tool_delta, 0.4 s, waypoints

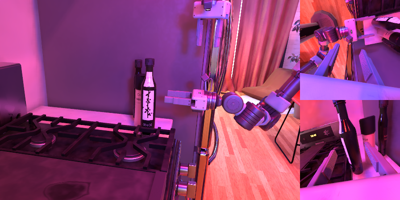R 76 242 826, -98 -1 21, 21 0 98, 75. L 198 53 812, 0 100 0, -80 0 61, 53. Camera 405, 1 30 95, 100 -4 0

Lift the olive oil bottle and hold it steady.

R496501585487500500500 L500500500
